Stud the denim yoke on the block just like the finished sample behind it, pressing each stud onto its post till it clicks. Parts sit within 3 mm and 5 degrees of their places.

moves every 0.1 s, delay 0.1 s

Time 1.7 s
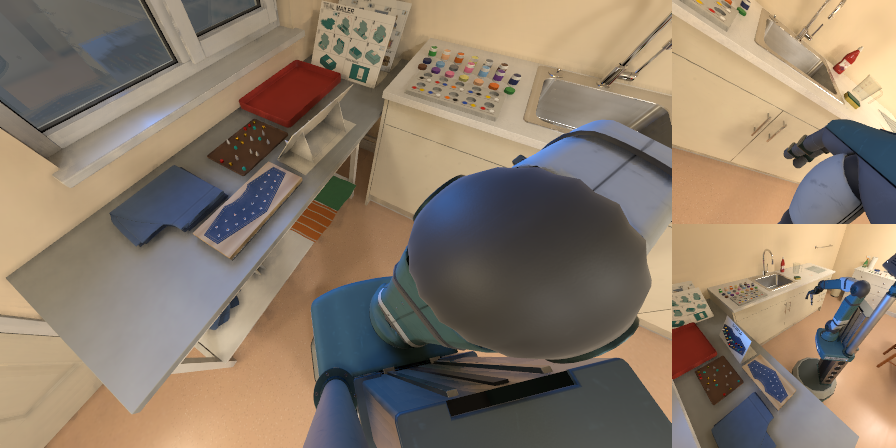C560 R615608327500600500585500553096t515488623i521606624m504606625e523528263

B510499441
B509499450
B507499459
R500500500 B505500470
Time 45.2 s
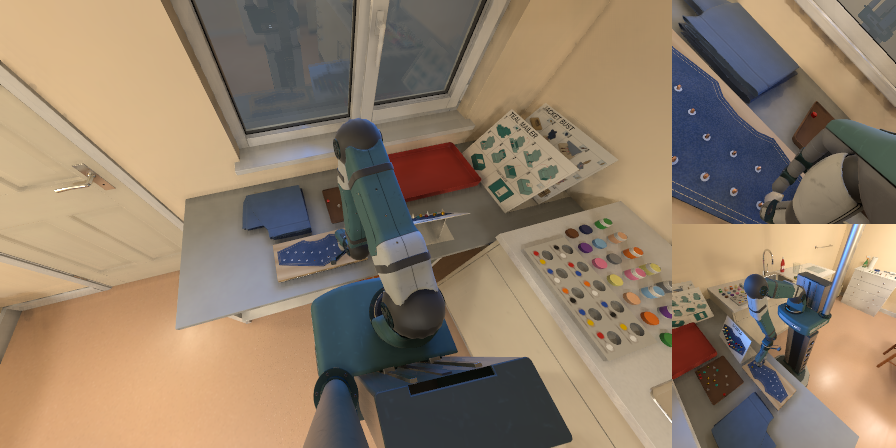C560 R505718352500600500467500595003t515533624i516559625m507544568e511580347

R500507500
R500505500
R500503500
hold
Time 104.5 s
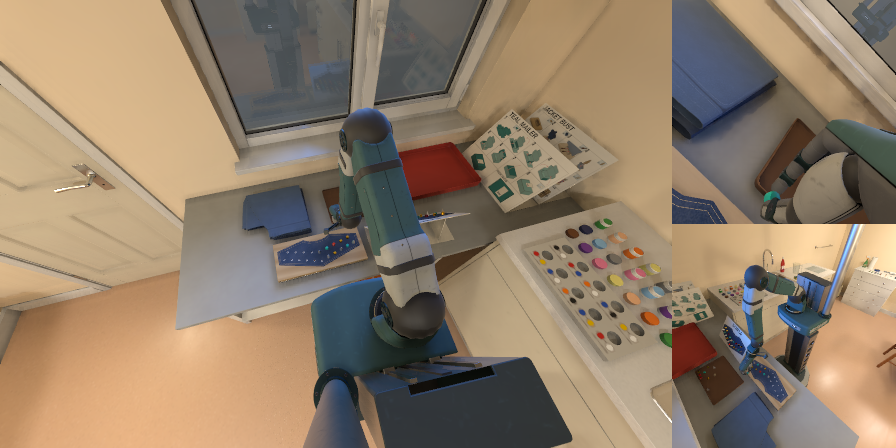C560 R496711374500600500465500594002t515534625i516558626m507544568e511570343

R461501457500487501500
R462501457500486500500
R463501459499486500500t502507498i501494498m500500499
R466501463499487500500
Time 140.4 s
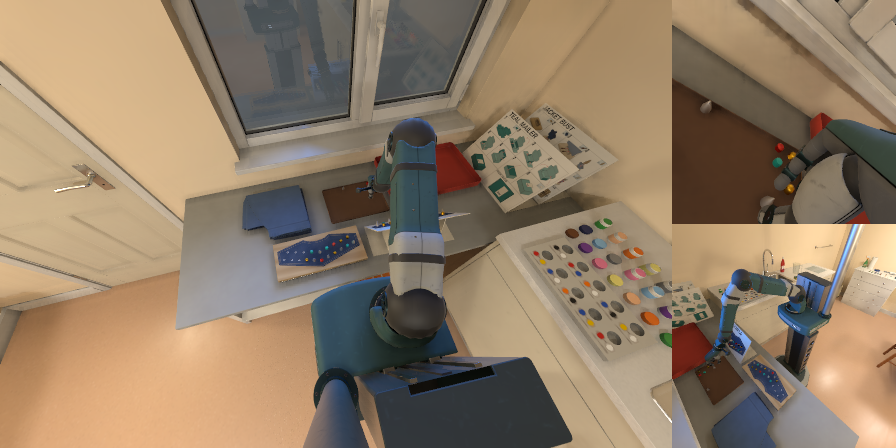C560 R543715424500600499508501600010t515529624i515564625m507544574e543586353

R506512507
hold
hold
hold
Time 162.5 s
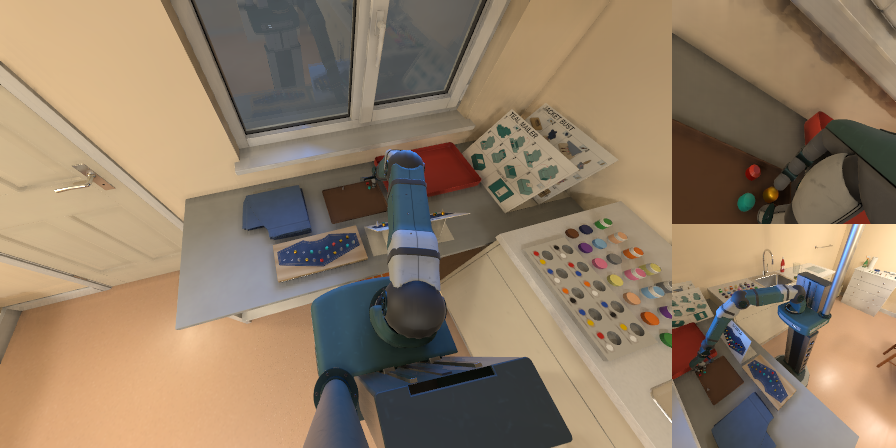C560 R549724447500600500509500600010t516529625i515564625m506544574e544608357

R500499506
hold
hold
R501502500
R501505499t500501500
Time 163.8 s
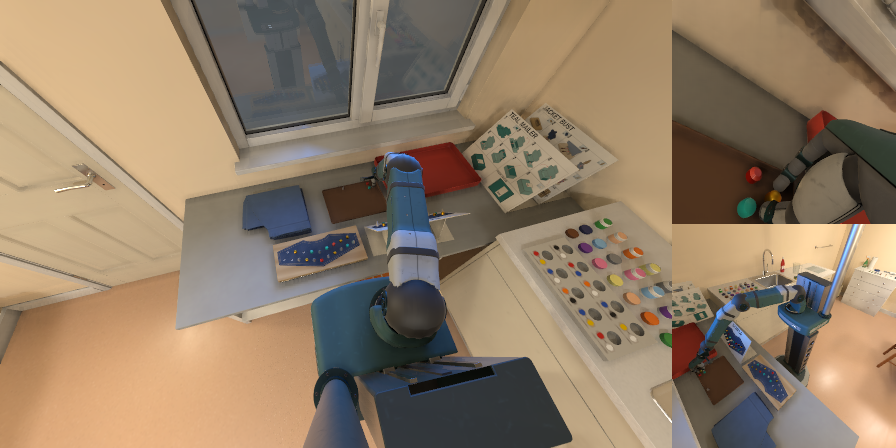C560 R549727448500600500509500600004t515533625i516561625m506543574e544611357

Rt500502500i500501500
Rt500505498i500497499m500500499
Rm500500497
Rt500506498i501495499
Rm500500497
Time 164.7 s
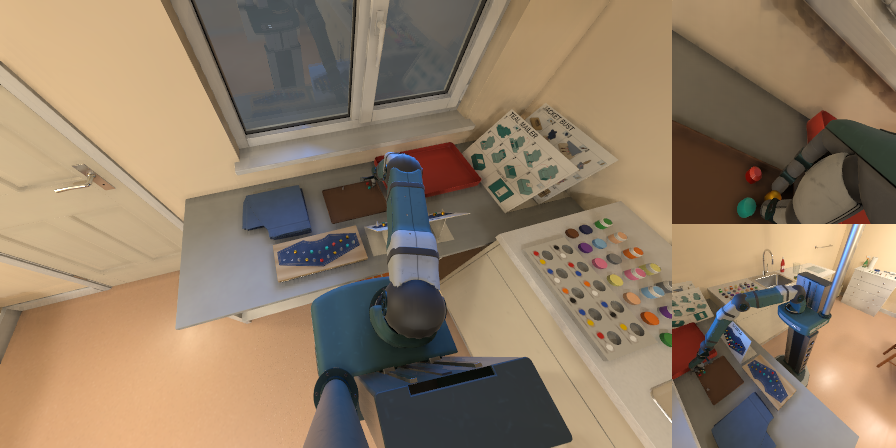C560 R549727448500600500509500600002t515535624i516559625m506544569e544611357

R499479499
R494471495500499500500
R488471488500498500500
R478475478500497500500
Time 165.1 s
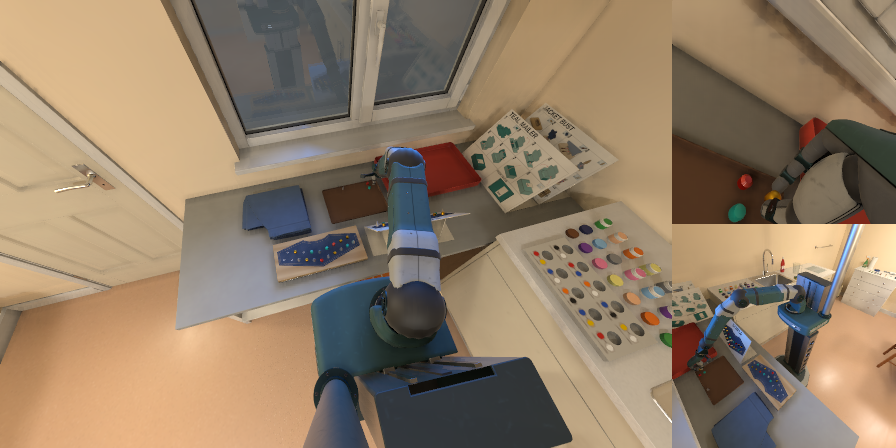C560 R547718446500600500508500600002t515535624i516559625m506544568e543599356

R468481469499495500500
R462489464499494500500
R461496463499493500500
R460499463499493500500
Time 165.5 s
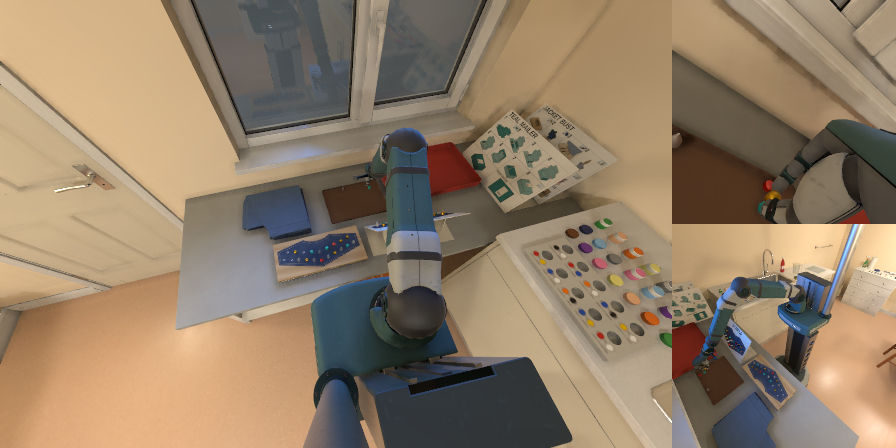C560 R534711433500600500501500600002t515535624i516559625m506544568e536585354

R459500463499493500500
R459500462500492500500
R459500462500492500500
R460500462499492500500
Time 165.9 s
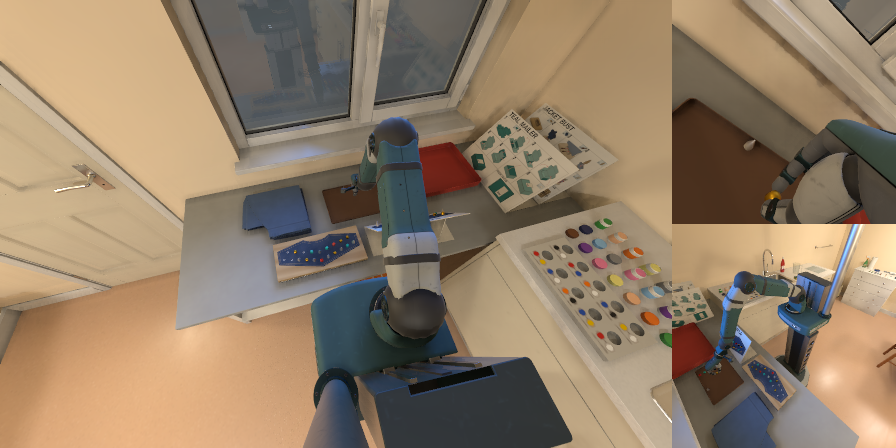C560 R518711417500600501490499599002t515535624i516559625m506544568e527578350

R459501462499491500500
R459501462499490500500
R459500462500490500500
R459500462500490500500
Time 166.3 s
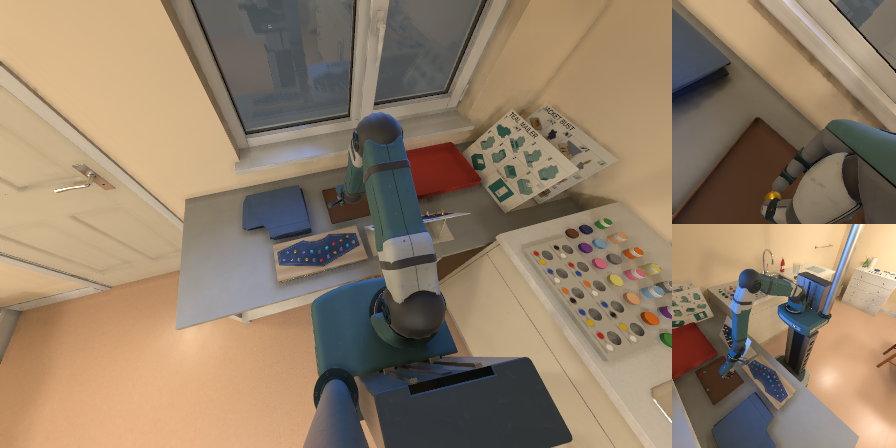C560 R502711401500600500476500597002t515535624i516559625m506544568e517574347

R459500461499490500500
R458500461499489500500
R458500461500489500500
R459501461500488500500t502505499
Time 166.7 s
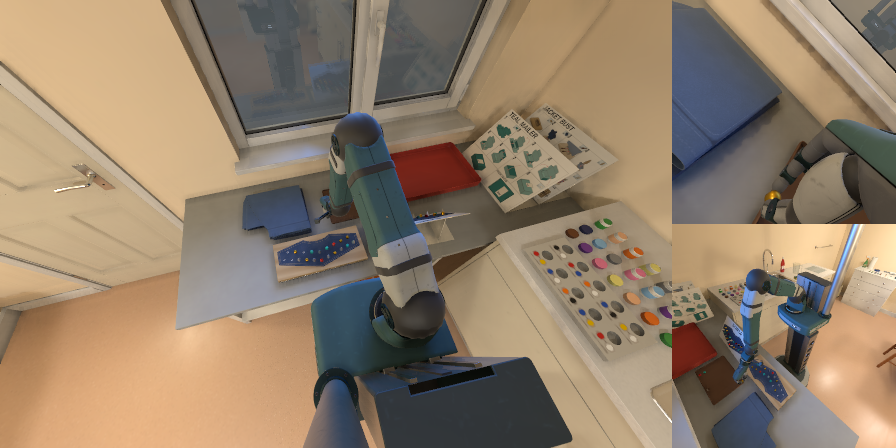C560 R485711385500600500461500592002t515535624i516559625m506544568e506572342

R459500461500488500500
R459500462500488500500
R458500461499487500500
R458500461499487500500
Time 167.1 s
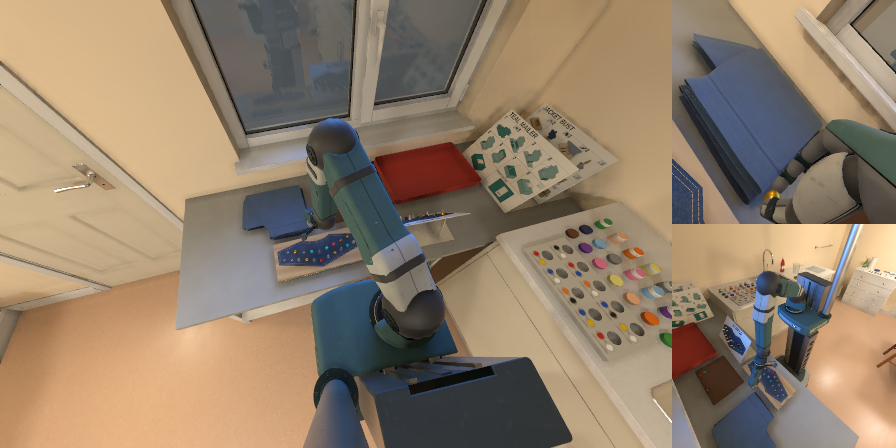C560 R469711370500600500445500584002t516535624i516560625m506544568e494571334

R459500461500487501500
R461500462500488501500
R465502465500489500500
R474505475500492500500
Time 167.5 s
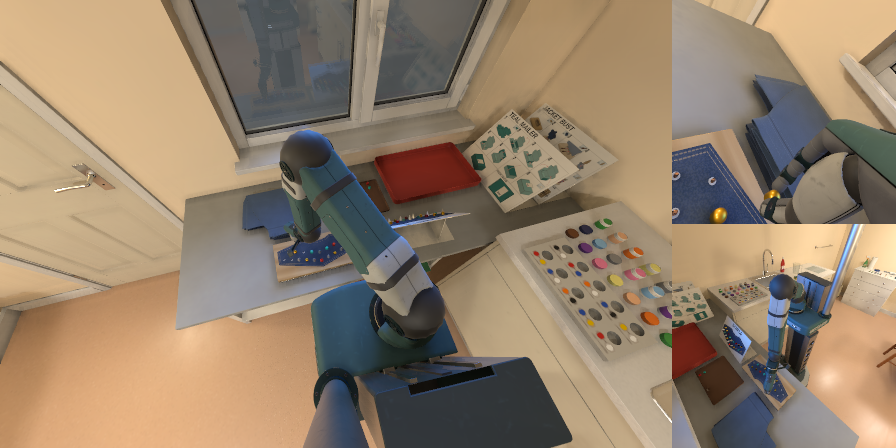C560 R453711354500600500431500572002t516535624i516560625m506544568e483572326

R484507484500495500500
R492506492
hold
Rt499504499
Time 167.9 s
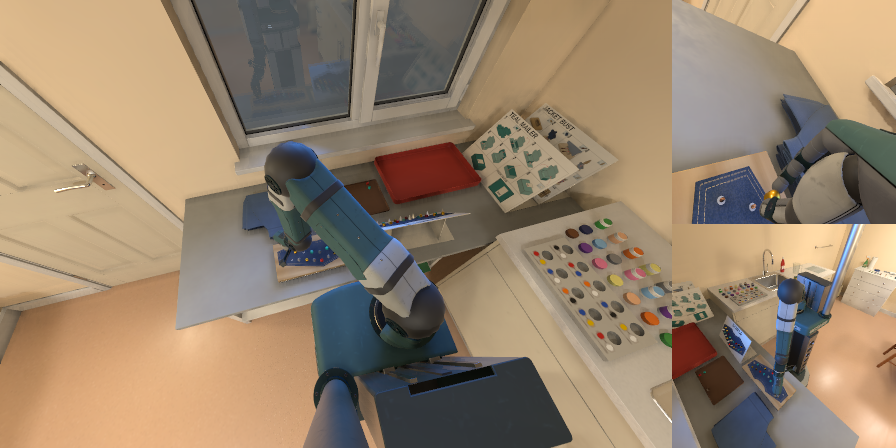C560 R447714349500600500426500567002t516535624i516560625m506544568e480574324

hold
R500501500500500500500
R500508500
R501515500
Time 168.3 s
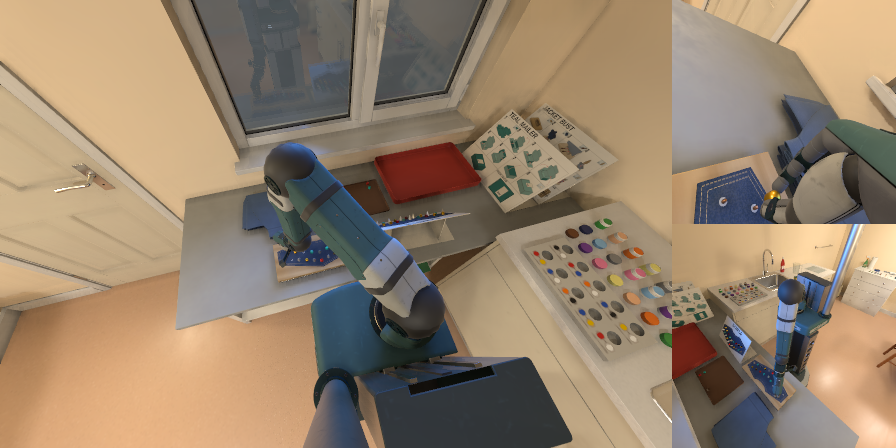C560 R447714348500600500426500567002t515535624i516560625m506544568e479575324

R501515500
R501510500
R501507500
R500505500
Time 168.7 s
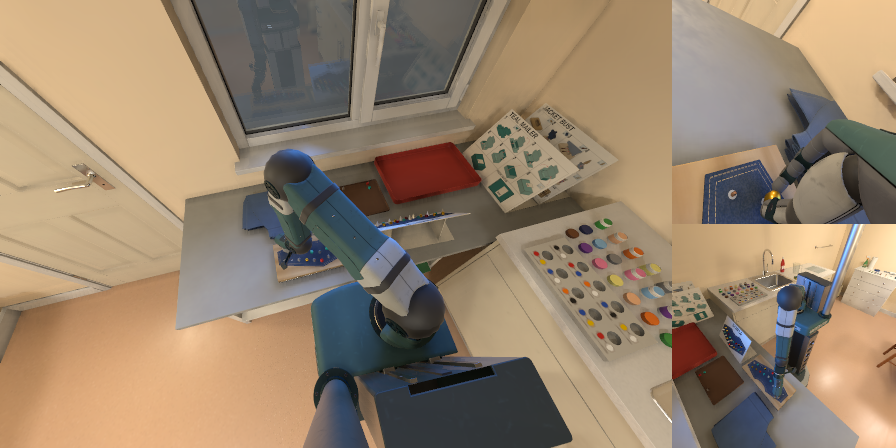C560 R447720348500600500426500567002t515535624i516560625m506544568e478579325

R500503500
hold
hold
Rt501502499i500498499
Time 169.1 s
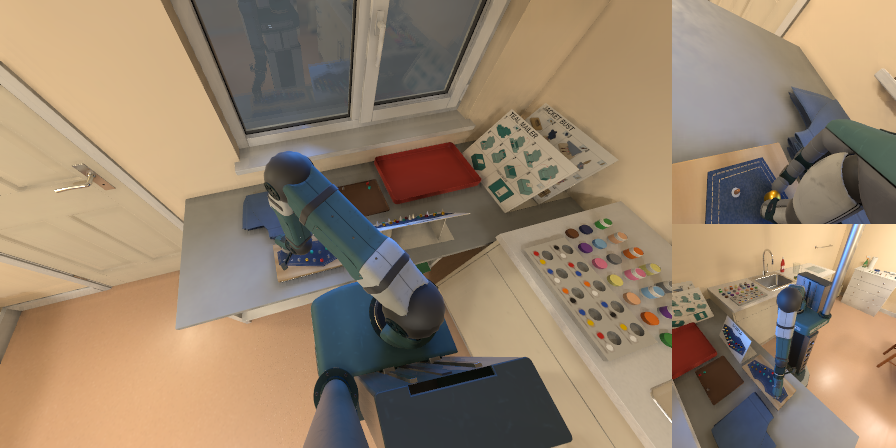C560 R447720348500600500426500567002t515535625i516559625m506544568e478580326

Rt500499500i500499500
Rt500498500i500502500
Rt500496500i500505500
hold
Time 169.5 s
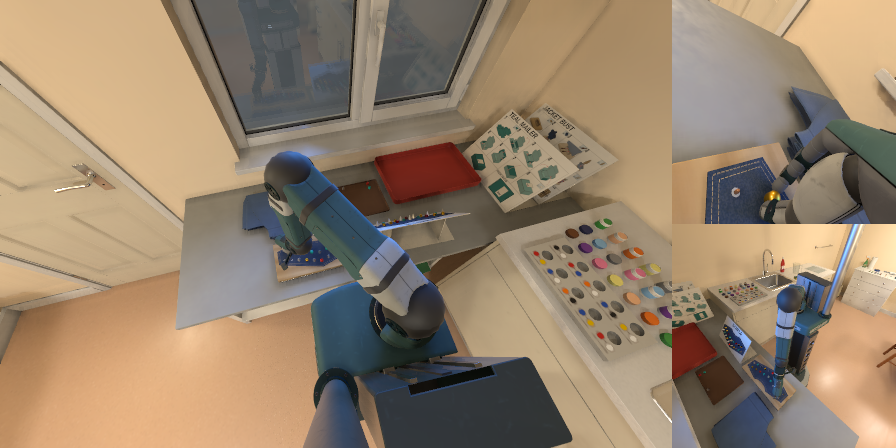C560 R447720348500600500426500567005t515533625i516560625m506544568e478580326

Rt500497500i500503500m500500501
Ri499501500m500499503
Rm500500505
R500494500m500500505
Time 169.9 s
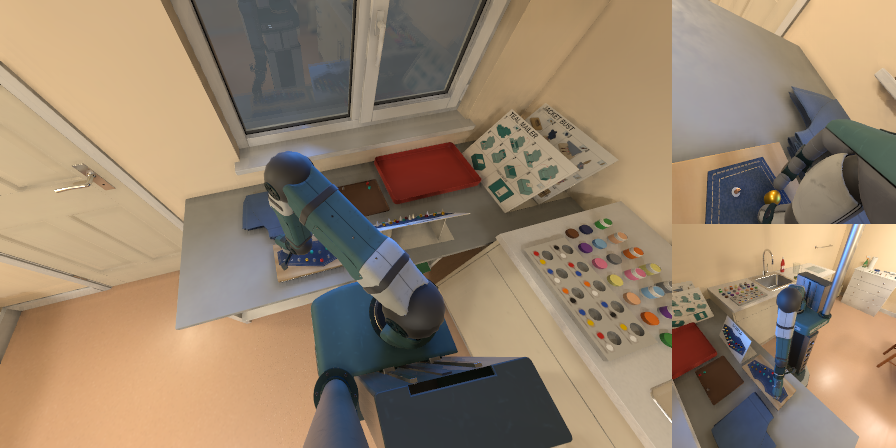C560 R447721348500600500426500567009t515530624i516564625m506543570e478580326

R500484500m500500502
R504477505500502500500m500500502
R510478515500505500500
R518485527500508500500
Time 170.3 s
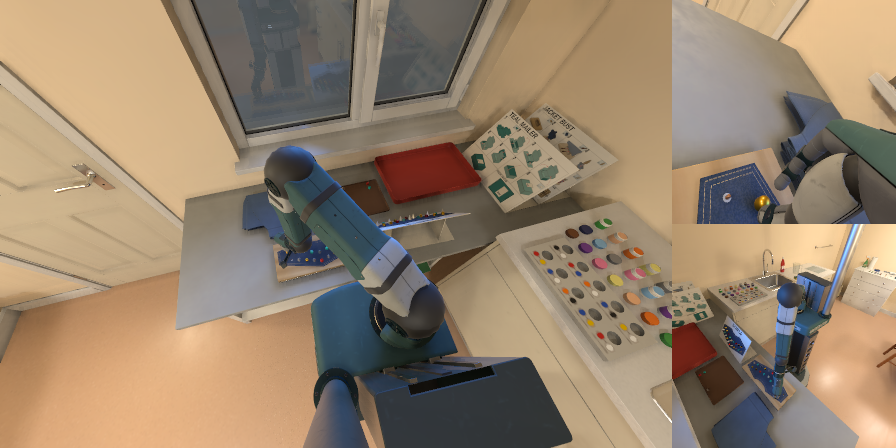C560 R448714350500600500427500569009t515529625i515564625m506543573e482573325

R525493538500511500500
R530498545500512500500
R532500547500512500500
R533500548500512500500
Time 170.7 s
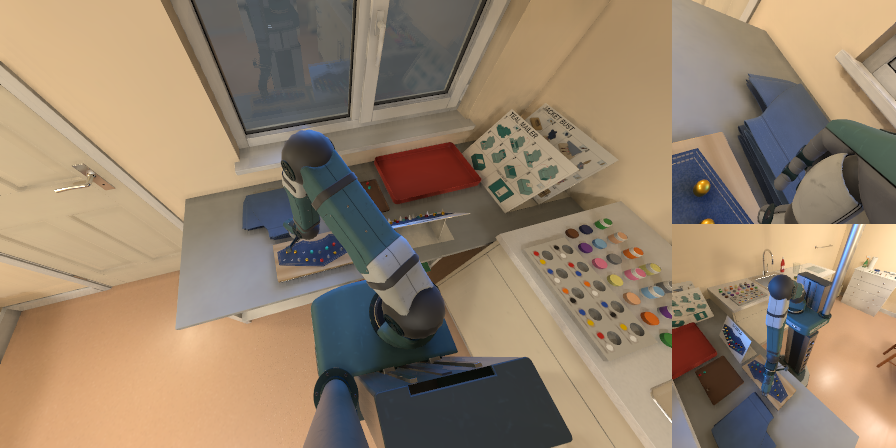C560 R458711366500600500439500579010t515529625i515564625m507543574e491572333

R533500548500512500500
R534500548500511500500
R534500548501511500500
R533499547501510500500
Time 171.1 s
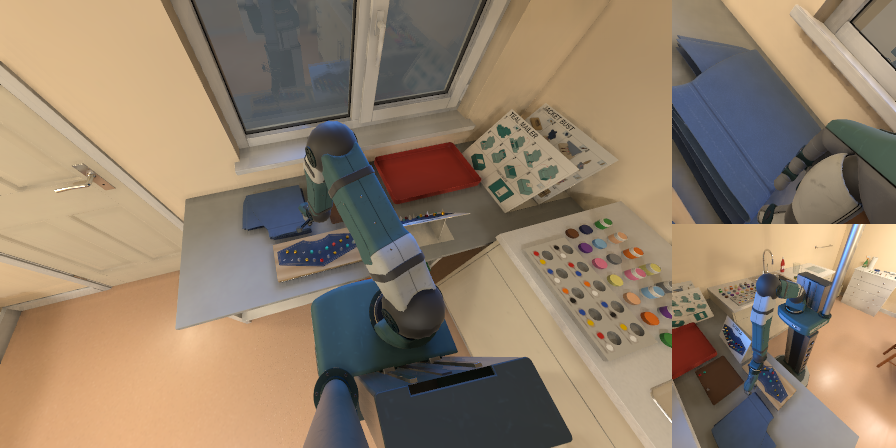C560 R471711385500600499453500589010t515529625i515564625m507543574e501574341

R533499547500510500500
R534500547500509500500
R534500547500509500500
R533499546501508500500
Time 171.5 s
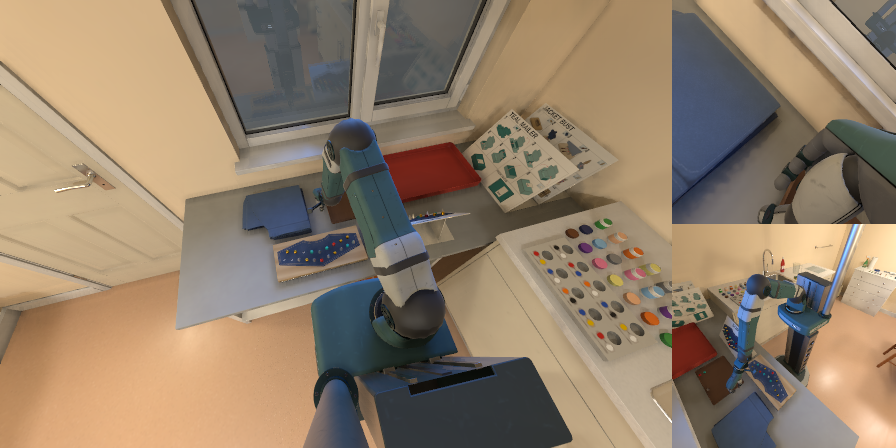C560 R485711405500600499467501594010t515529625i515564625m507543574e511578347

R533499546501508500500
R533500546500508500500
R533501547500507500500
R531505545501507500500
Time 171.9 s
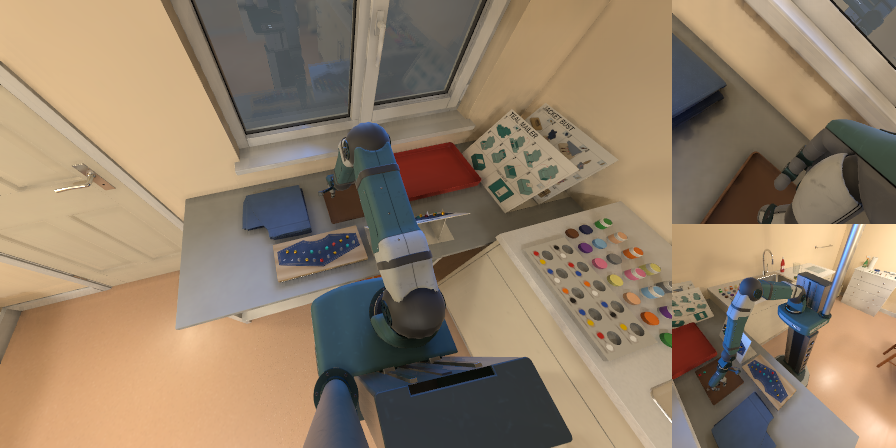C560 R498711425500600499478501598010t515529625i515564625m507543574e519586352

R529511541501506500500
R523516532501504500500
R515517519501502500500
R507513508501501500500
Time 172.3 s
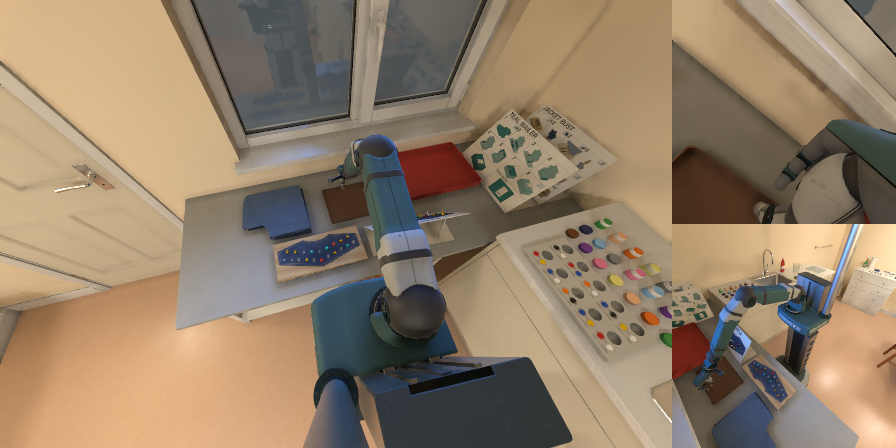C560 R508716440500600499486501599010t515529625i515564625m507543574e524598355

hold
hold
hold
hold
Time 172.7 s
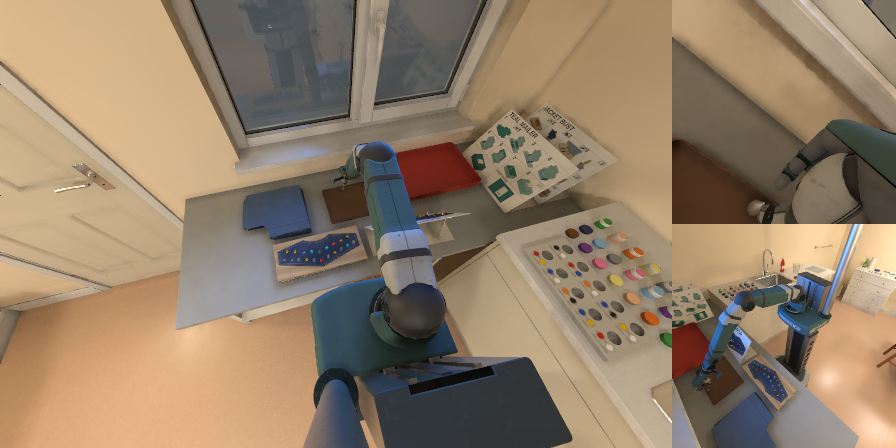C560 R509719441500600500486500599010t515529625i515564625m507543574e525599356

hold
R500507500
R499514499
R499516499
R500512499
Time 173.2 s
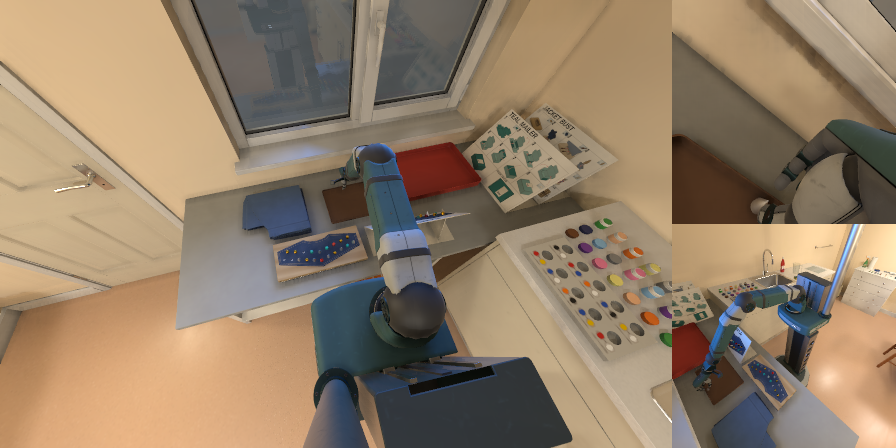C560 R509722441500600500486500599010t515529625i515564625m507543574e525603356

R501506497
R501502493
R501500492
R501500492
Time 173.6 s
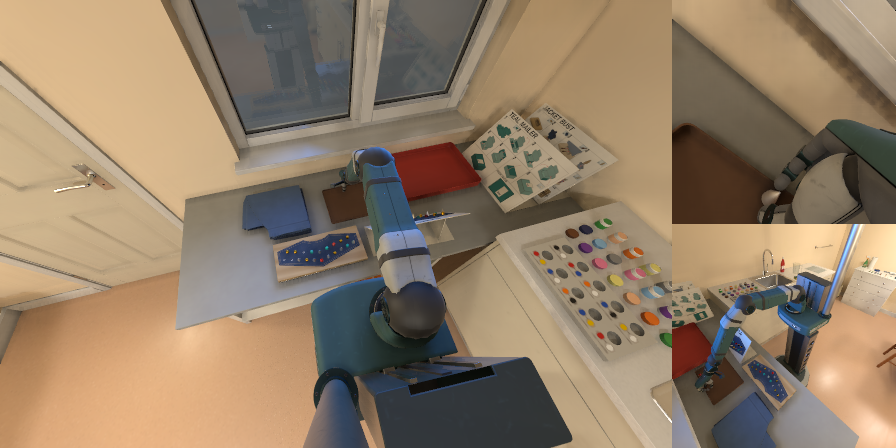C560 R509725439500600500486500599010t515529625i515564625m507543574e525603356

R501500492
R501500492
R501500494
Ri500499500
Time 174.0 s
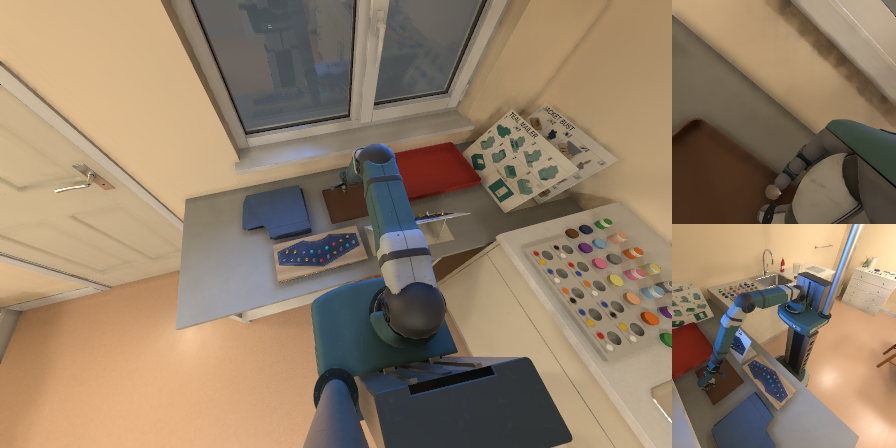C560 R510724436500600501486499599010t515529625i515565625m507543574e525601356

R500502503
R499501506
R499501505i500499500
hold
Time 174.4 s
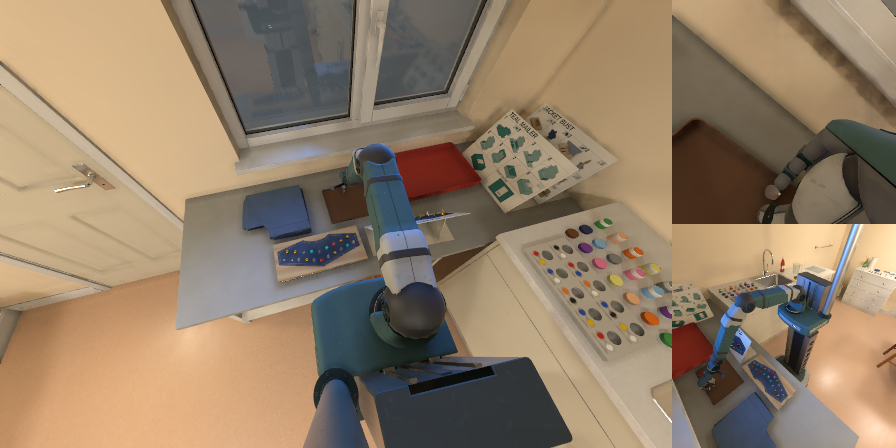C560 R510724437500600500486500599010t515529625i515565625m507543574e525602356

Ri500499500
hold
Ri500499500
R500498500
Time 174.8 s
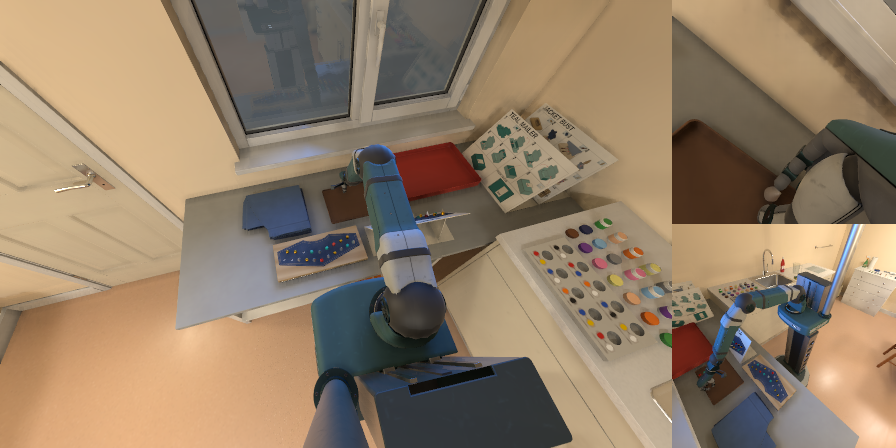C560 R510724438500600500486500599010t515529625i515564625m507543574e525602356

R500492500i500499500
R500487500t500502500i500498500
R500486503t500501500i500499500
R500490505
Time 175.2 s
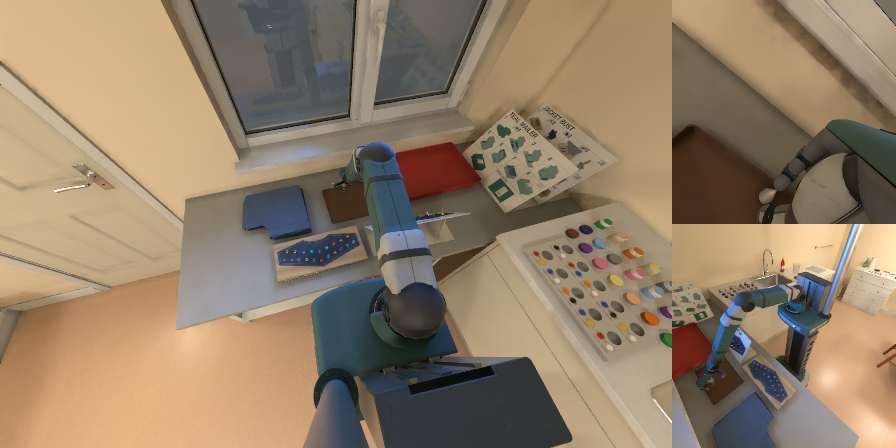C560 R510721438500600500486500599008t515530625i515563626m507543574e525598356

R500494507
R500498506
hold
hold
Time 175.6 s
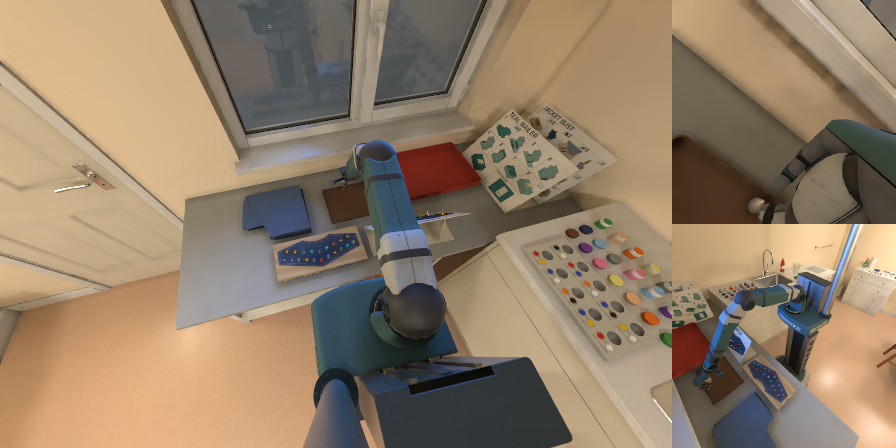C560 R509718440500600500486500599008t515530625i515563625m507543574e525599356

R500501500t500499500i500501500
R500507500
R499514500i500501500
R499515500
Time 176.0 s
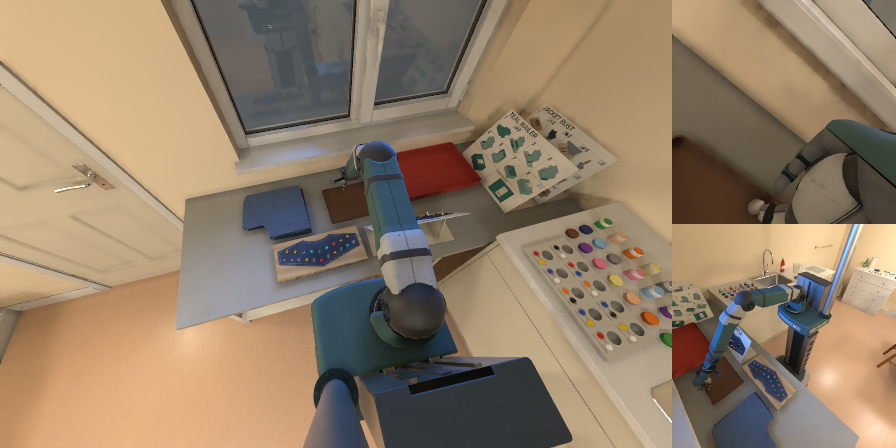C560 R509720440500600500486500599009t515530625i515564625m506543574e525601356

R500511499
R500506496
R501502494
R501500493
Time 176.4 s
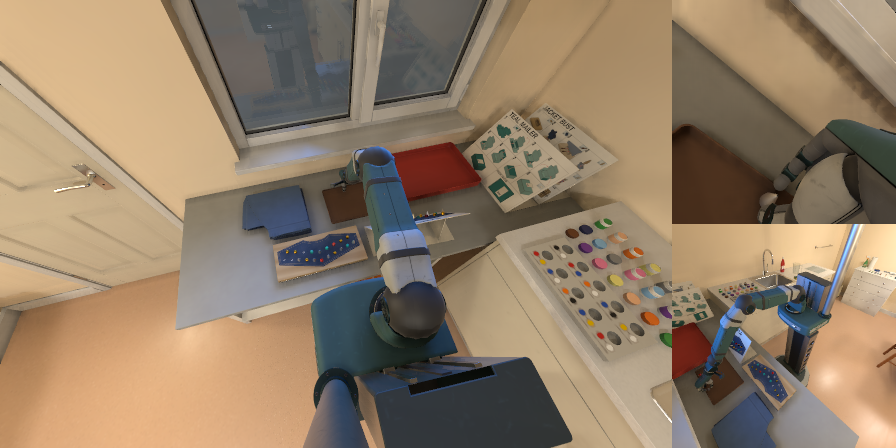C560 R509725439500600500486500599009t515530625i515564625m506543574e525603356

R501500492
R501500492
R501500493
R501500496
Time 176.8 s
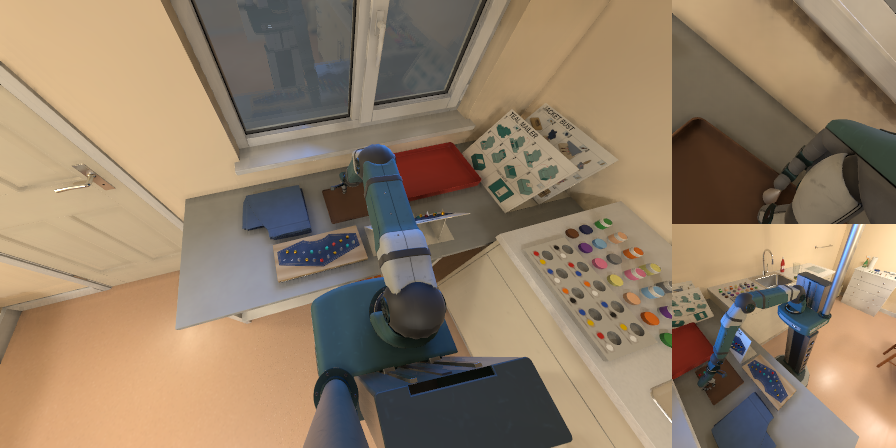C560 R510725436500600500486500599009t515530625i515564625m506543574e525601356

R500500499
R500499503
R499499506
R499499505
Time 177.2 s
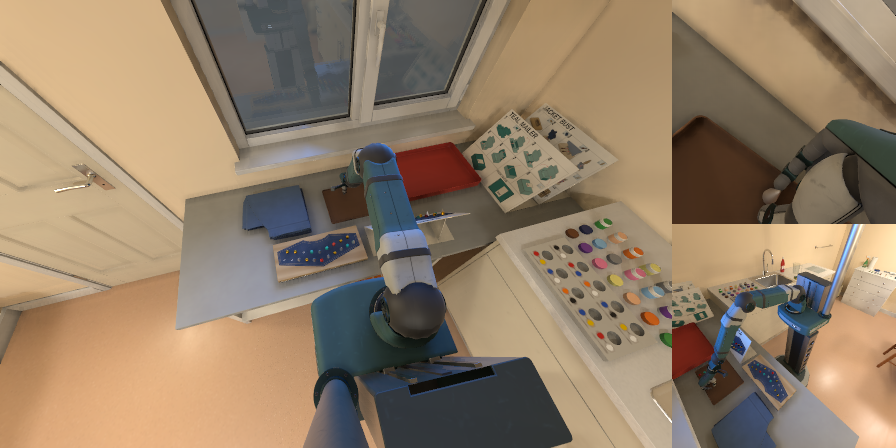C560 R510724436500600500486500599009t515530625i515564625m506543574e525601356

R500500502
hold
hold
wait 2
R500502500
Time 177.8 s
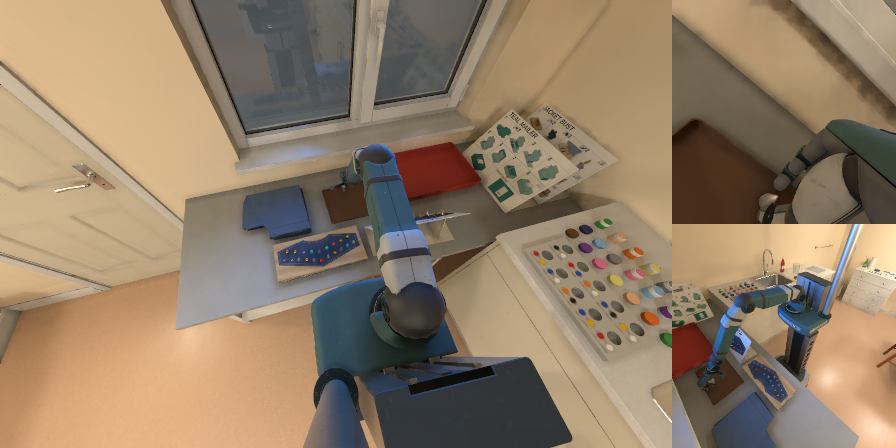C560 R510724437500600500486500599009t515530625i515564625m506543574e525602356

R500504500t500502500i500499500
R500506500t500501500
R500507500
hold
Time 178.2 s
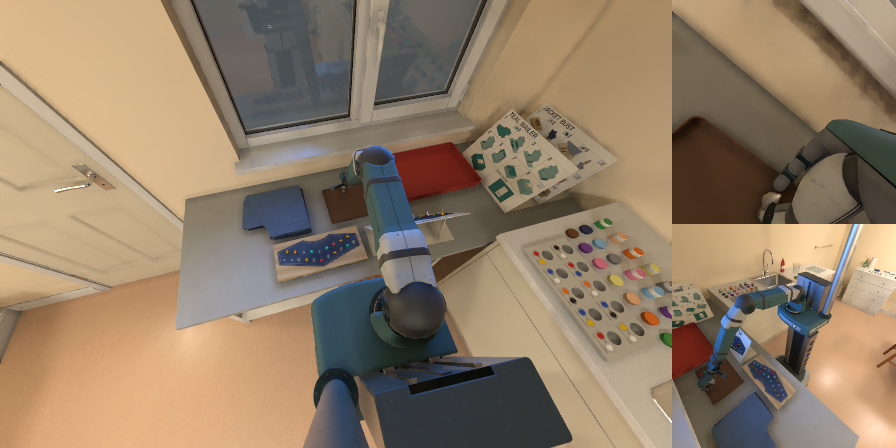C560 R510727437500600500486500599008t515531625i515563626m506543574e525604356

R500502500
Rt499505500i500495500
hold
Rt500506500i501494500
Rt500506500i501493500
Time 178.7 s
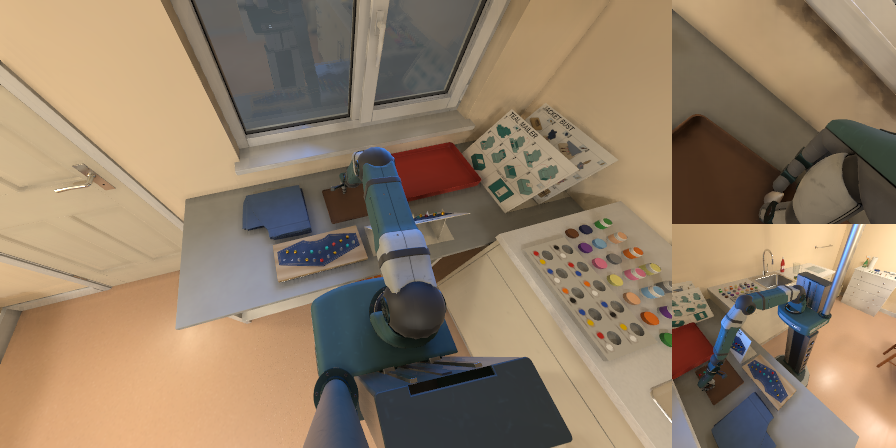C560 R509727438500600500486500599003t515534625i515561626m506543574e525604356

Rt501503499i501495499
Rt501505498i501493497m500500497
hold
Rt500508498i501490497m500500497
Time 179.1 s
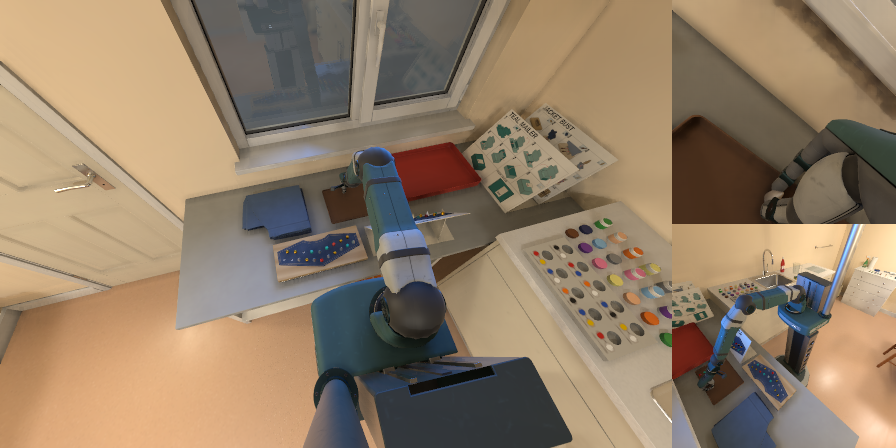C560 R509727438500600501486499599002t515535625i516560626m507543573e525604356

Rm500500497
hold
Rm500500497
R500500499
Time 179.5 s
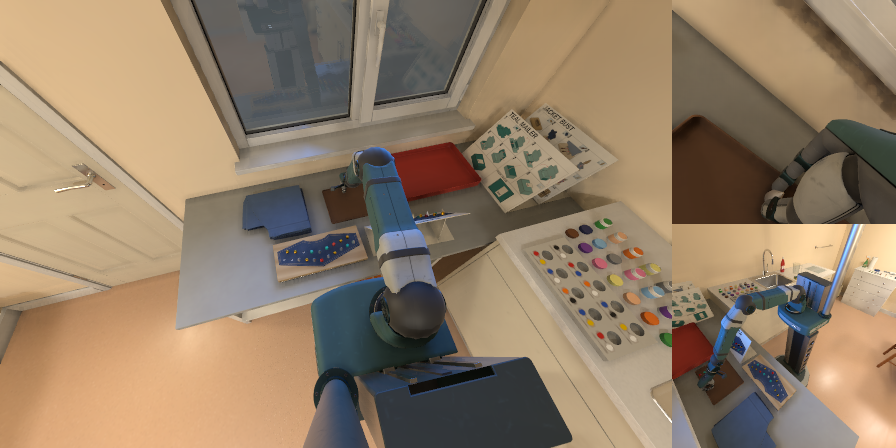C560 R509726438500600501486499599001t515536625i515559626m507544569e525604357

R500491499
R500480498
R496472493500499500500
R491471486500498500500
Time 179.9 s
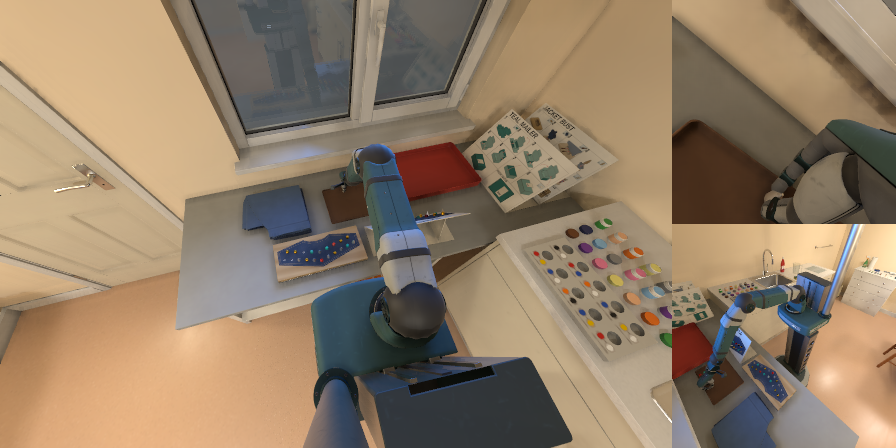C560 R509721437500600500486500599001t515535625i516559626m507544568e524597355

R483475475499496500500
R475481465499495500500
R471489458500493500500
R470495456500493500500
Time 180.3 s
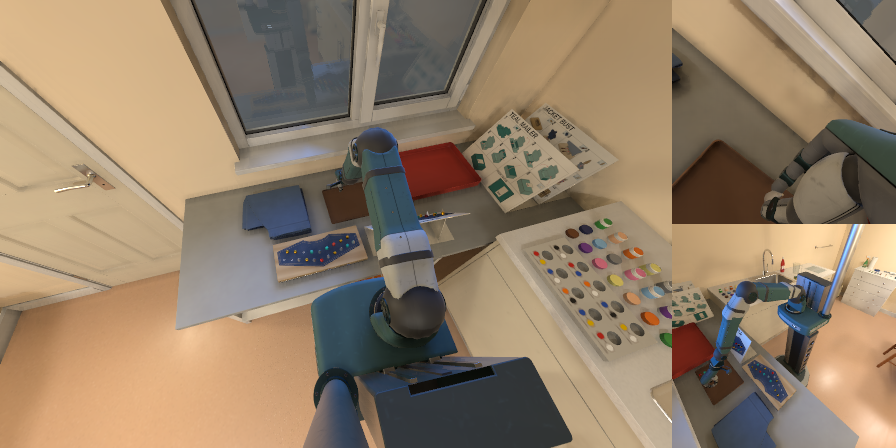C560 R501712425500600500480500598001t515535625i516559626m507544568e519583351

R470499455499493500500
R469500455499492500500
R468501455499491500500
R468500455499491500500
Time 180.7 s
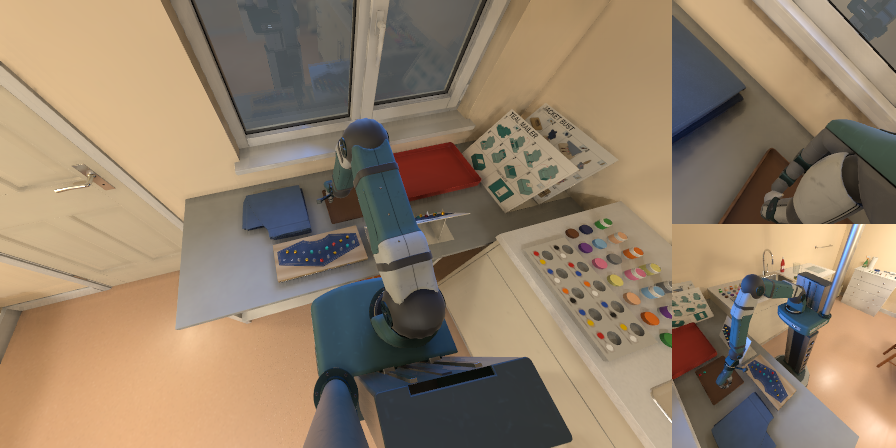C560 R489711406500600501469499595001t515535625i516559626m507544568e511577346

R469501454499491500500
R469500455500491500500
R468500455500490500500
R468500455499489500500
